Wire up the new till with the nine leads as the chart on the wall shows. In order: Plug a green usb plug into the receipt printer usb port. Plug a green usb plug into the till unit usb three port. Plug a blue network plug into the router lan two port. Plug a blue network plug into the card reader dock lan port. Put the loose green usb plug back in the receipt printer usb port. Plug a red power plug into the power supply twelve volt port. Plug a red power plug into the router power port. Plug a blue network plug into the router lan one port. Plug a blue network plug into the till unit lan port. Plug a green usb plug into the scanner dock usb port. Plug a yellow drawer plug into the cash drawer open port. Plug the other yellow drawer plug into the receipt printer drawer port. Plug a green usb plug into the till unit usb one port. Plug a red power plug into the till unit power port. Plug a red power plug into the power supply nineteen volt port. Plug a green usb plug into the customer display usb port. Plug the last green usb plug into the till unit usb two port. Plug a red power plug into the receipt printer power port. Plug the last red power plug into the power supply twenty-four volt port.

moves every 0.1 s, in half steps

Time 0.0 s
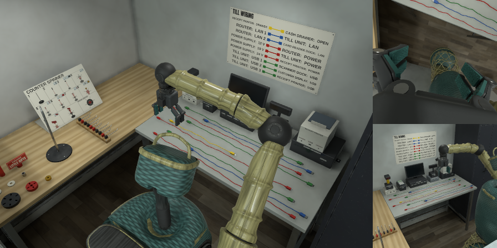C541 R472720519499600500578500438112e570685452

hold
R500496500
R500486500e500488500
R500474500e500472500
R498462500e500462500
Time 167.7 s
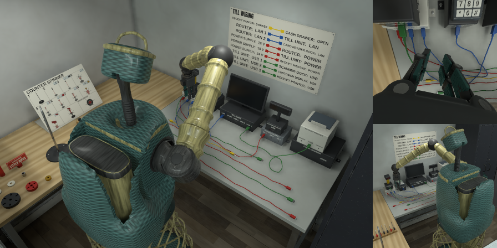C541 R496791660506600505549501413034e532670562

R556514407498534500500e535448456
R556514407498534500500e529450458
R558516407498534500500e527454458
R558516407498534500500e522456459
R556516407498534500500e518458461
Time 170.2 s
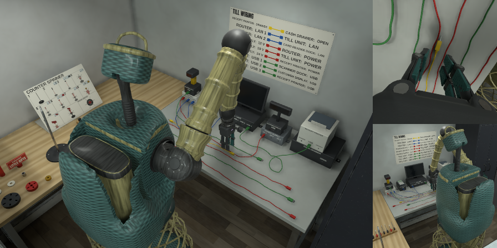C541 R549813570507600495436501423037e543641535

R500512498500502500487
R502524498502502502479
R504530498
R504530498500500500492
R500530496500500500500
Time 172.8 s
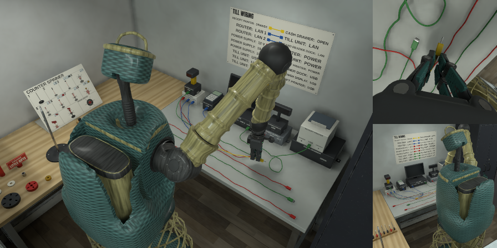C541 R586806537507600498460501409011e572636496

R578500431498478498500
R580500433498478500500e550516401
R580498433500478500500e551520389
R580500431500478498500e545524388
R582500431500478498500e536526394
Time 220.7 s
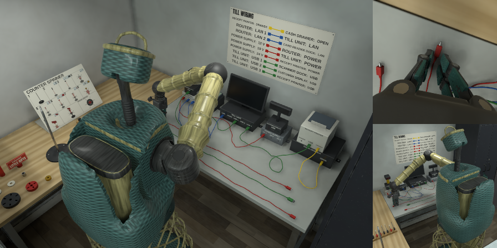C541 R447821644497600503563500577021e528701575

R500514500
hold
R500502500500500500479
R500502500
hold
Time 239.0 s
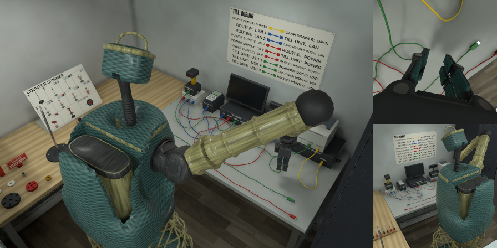C541 R613799517505600499475501403036e592650441

R508526400500536500500e487492457
R508528404500536500500e488490467
R507528418498536500500e491492483
R504528436498532500503e498496498
R503532456498524500503e505504512
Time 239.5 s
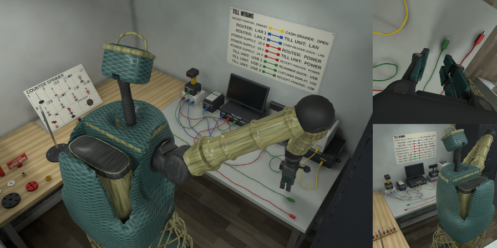C541 R615808491504600498442501419039e589648432

R504532472498516500500e509508519
R501522486498508500500e507508512
Re502502506
hold
hold
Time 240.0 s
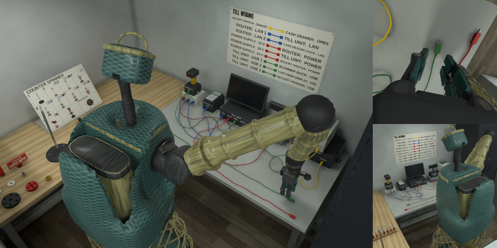C541 R615813487504600497436500423039e590650435

R500498502
hold
R498506500500500498492
R496518500e511510515
R496528502500500500487e517518515
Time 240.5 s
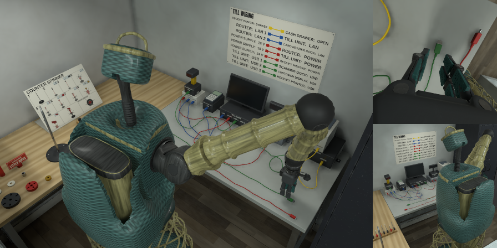C541 R615814487505600497436501423031e591650437

R500534500e519524519
R500532500
R498528500
R498518500
hold
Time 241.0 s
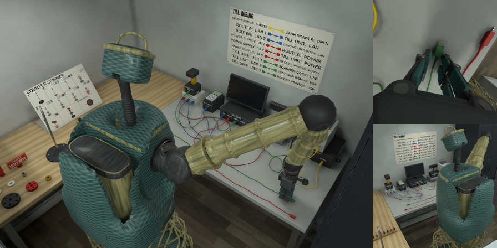C541 R615822487504600497436500423026e595655442

R500500500
hold
R500502500500500500490
R500502500500500500490
R500502500500502500490
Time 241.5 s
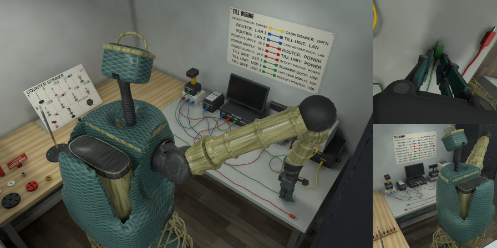C541 R615823487504600497436501423019e596656441

R500500500500500500492
hold
hold
hold
hold
R498482500
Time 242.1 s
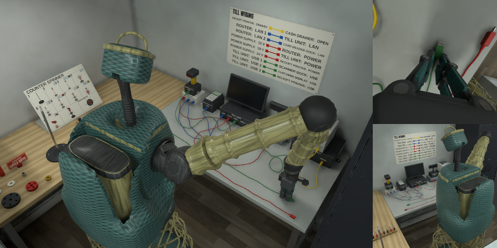C541 R615823487504600497436501423015e596656441

R498464502500496498500e481478477
R498446508500486500500e476474461
R493440514500474500500e475474454
R492442528500468500500e480478463
R491450544500466500500e487488479
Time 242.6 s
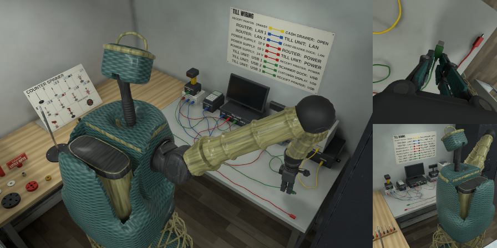C541 R614809490505600498450501414015e590649432

R488462559498464500500e498498498
R484474569498464500500
R483480577500464500500
R483482583502464500500e514514527
R481484583502464500500
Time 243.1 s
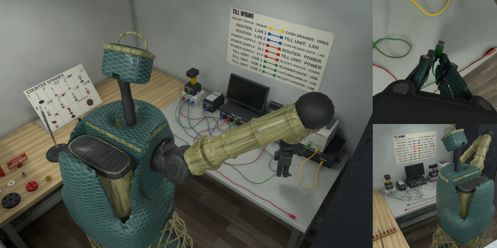C541 R611802509506600499482500402015e591649437

R481484585502464500500
R483484585500464500500e514514539
R483482585500464502500
R481484583502464502500
R481484583502464500500
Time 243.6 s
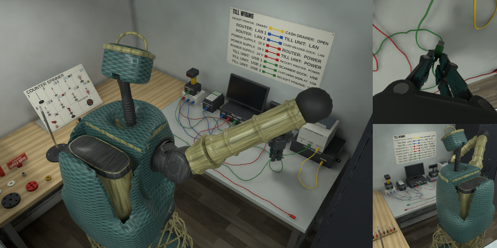C541 R606798533505600500516500401015e594653450

R481482585502464500500e507512547
R483482585502464500500e509516543
R483486581502464500500e509516547
R487490579502464500500e507516551
R491498576500466500500e507522549
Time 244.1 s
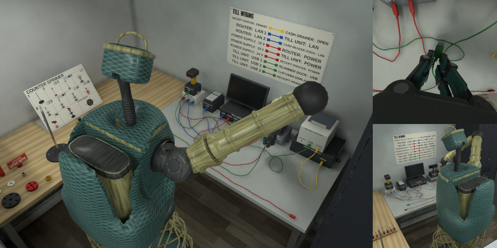C541 R602794553505600502545500411015e596656464

R498506570500466500500
R508520563502466500500
R515530557502466500500
R517534545502472500500e518540533
R516528533502478500500e517538521
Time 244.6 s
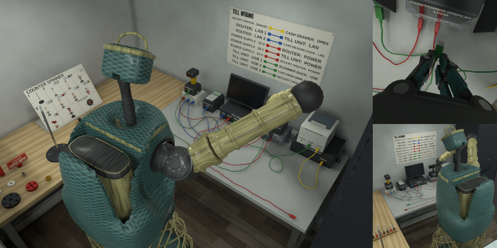C541 R605800572503600503573500431015e600666476

R511516515
hold
R500498500
hold
R500500502
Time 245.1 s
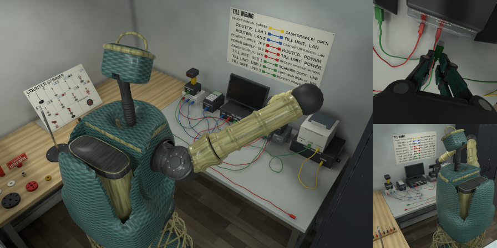C541 R606802574503600504576500435015e601668478

R503500512500498500500
R505498524
R508498527500500498500
R511500525
R511500521
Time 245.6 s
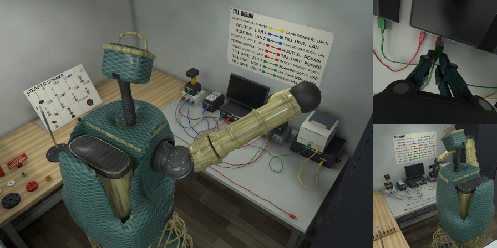C541 R608802579504600504576500436015e601669482

R511500519
R513498519
R513498519
R509500513
R502500502e502502494
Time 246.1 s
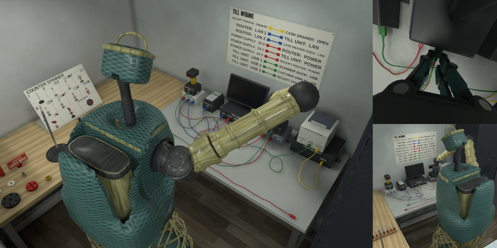C541 R610802582503600503576500435015e601671485

hold
hold
R500498504500500500516
hold
R500500500
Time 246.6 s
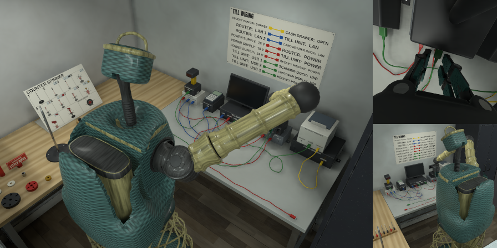C541 R610802583503600504577500436031e601671485

hold
R498496498
R496480496
R490462493500496500500
R470444494500484500500
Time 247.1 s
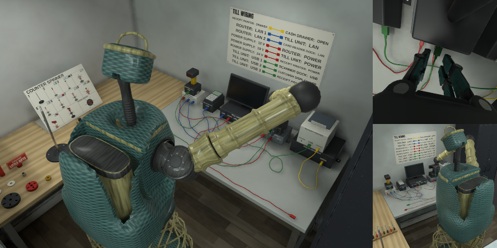C541 R610799582503600504577500436031e600668482

R450440495500474500500e494472472
R426460504500468500500e491478487
R405486510500466500500e487484515
R395504518498468500500e484486535
R395510518498470500503e481490545
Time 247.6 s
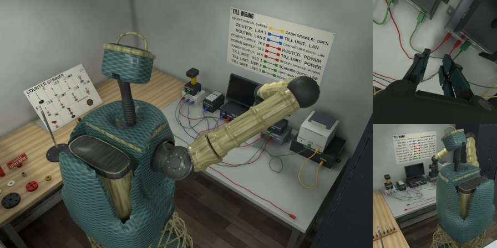C541 R589790584503600505592499461031e597662483

R395514518500470500500e479492549
R395514518500470502500e479494551
R393514520500470502500e477496555
R393514522500470502500e474498559
R393514522500470500500e472498560
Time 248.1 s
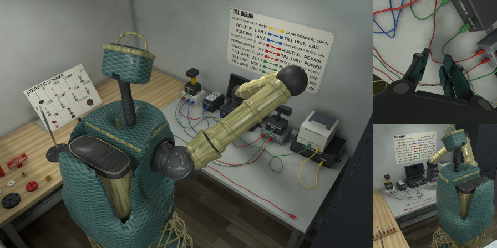C541 R560794589501600505599499488034e590660498

R395512520500470500500e468500562
R395514518500470502500e466502564
R395514520500470502500e464504566
R395514520500470502500e460506568
R395514520500470500503e458508568
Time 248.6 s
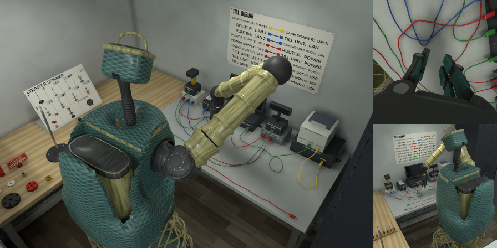C541 R534797595500600504599499514034e580660517

R395512520500470500503e456510567
R395514520500470502500e454512565
R395514520500470502500e450514565
R397514520502470502500e448514563
R395514520502470500500e446516565
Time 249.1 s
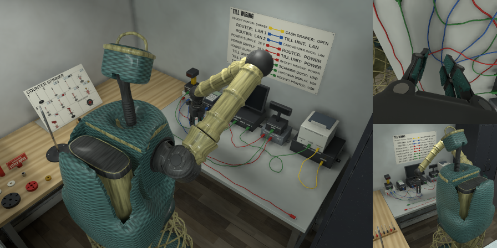C541 R502802602498600504590500544037e567663536

R395514520500470500500e442520565
R395516520500470502500e442524561
R399518520500470502500e442528559
R411524517500470500500e447532555
R425532514500472500500
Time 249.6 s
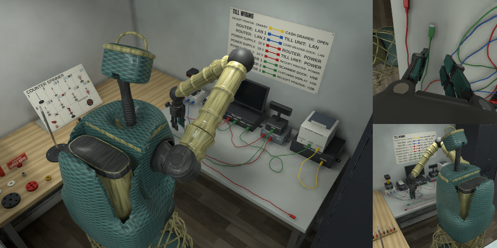C541 R474807607498600503574500568037e551670553

R451538509500478502500
R476538507502484502500
R492524502
hold
hold
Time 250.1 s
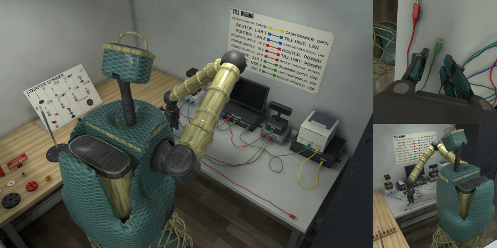C541 R467814609497600503565500576037e545676559

hold
R500512500500502500494
R498524502500502500489e497518510
R498530502500502500500e497524512
R500528502500504500500
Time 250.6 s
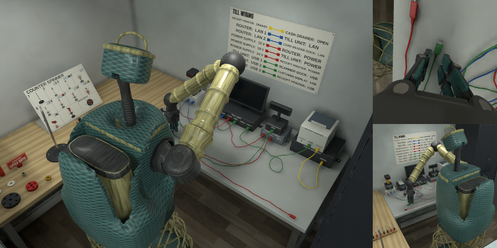C541 R467817609497600503565500576026e545679561

R500526502
R498524502
R498514500
hold
hold
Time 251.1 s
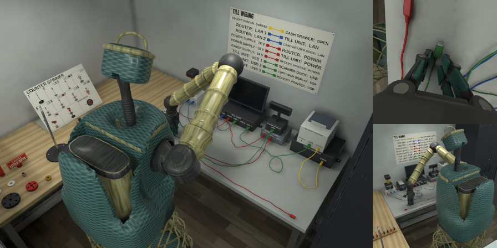C541 R467823609497600503567500575026e543682563

R500502500500500500490
R500502500500500500482
hold
hold
hold
hold
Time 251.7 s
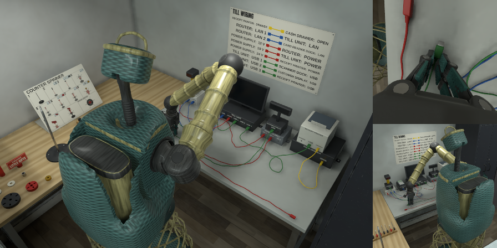C541 R467823609497600503567500575015e543682563

R500482500
R500462500500504500500e511478485
R506444500500514500500e515464477
R516438499500526500500e516454471
R534442498500532500500e522452465
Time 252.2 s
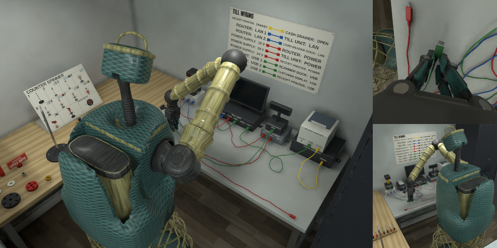C541 R469811609497600504576500565015e546674558

R550458495500536500500e532462462
R572474496500536500500
R588490497498536500500
R594498496498536500500e551488457
R597500494500536500500e549490457
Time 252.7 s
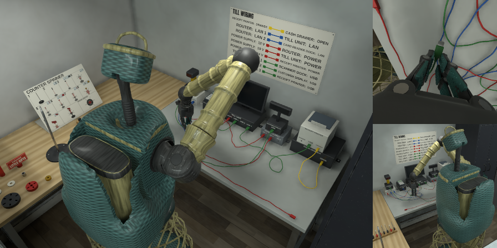C541 R491806608498600504594500535015e557667547

R599500494500536500500e547488457
R596498496500536498500e545490457
R596500496500536498500
R599500494500536498500
R599500494500536500500e541496458
